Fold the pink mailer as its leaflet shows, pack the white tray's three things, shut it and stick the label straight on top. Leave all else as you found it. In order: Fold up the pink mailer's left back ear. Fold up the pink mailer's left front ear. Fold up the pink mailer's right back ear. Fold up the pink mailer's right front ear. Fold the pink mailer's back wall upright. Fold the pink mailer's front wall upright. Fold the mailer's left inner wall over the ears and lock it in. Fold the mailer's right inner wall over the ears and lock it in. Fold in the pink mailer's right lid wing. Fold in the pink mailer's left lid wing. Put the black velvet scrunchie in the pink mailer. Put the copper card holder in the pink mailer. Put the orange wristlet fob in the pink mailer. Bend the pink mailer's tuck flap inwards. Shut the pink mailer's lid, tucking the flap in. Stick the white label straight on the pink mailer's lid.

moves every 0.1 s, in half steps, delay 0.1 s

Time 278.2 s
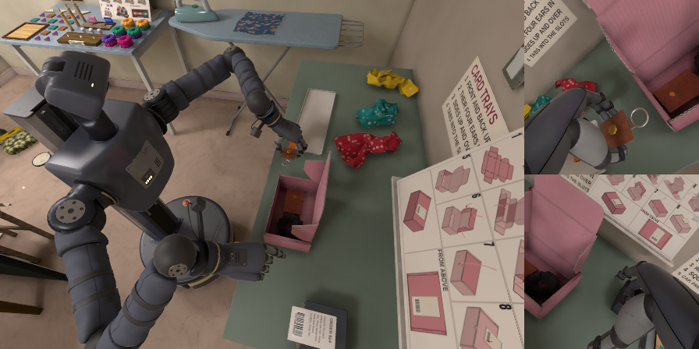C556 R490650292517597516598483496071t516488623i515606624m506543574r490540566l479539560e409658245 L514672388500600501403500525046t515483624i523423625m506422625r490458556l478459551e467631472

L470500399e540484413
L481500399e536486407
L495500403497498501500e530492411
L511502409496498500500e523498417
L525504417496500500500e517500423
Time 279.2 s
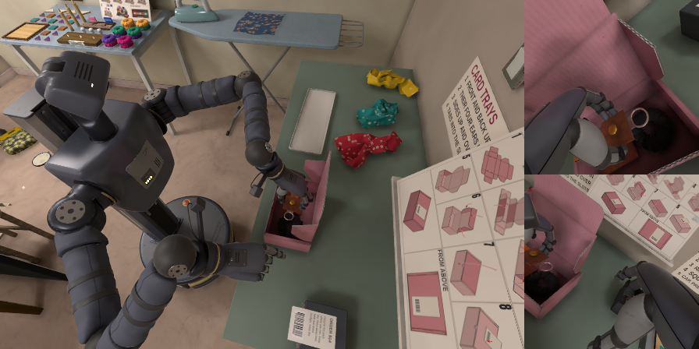C556 R490650292517597516598483496071t516488623i515606624m506543574r490540566l479539560e409658245 L515676340498600496403499525046t515483624i523423625m506422625r490458556l478459551e481629428

L503562497
L501548503e503522499
L499534502e500508504
L499518502e501504498
Le501504498
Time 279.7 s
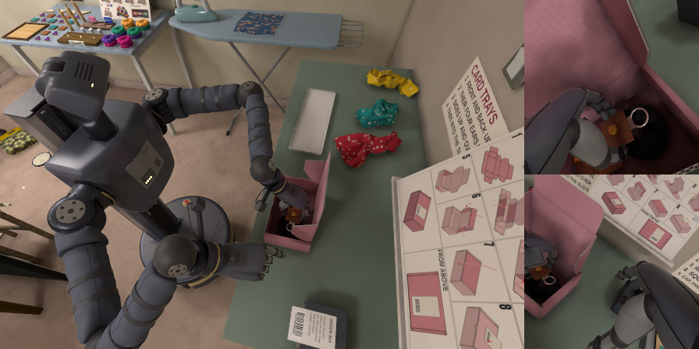C556 R490650292517597516598483496071t516488623i515606624m506543574r490540566l479539560e409658245 L517690338498600495403500524046t515483624i523423625m506422625r490458556l478459551e482637426

hold
hold
hold
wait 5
R513490516t499502501i500498501
R525480530498502499500t499505502i500495502 Lt501487498i500506499m499507499
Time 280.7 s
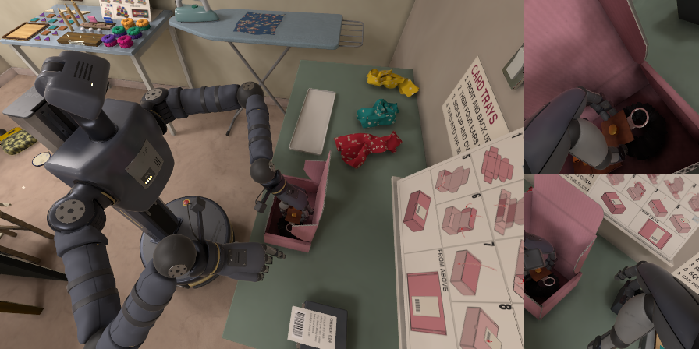C556 R491650292517597516598483496071t516488623i515605624m506543574r490540566l479539560e409658245 L517691338499600495403500524046t515483624i523423625m506422625r490458556l478459551e482637427

R531478536499504497500 Lt500495500i500502500m500502500
R531478536t500506501i500496501 Lt500501500i500499500m500499500
R529478536499502497500t500503501 Lt500502500i500498500m500498500
R529476534499502497500t500508502i500493502m500500498r500500498l500500498 Lt500500499i500499500m500500499
R529478534t500503500i500496500m500501500r499500500l501500500 Lt500501500i500499500m500499500
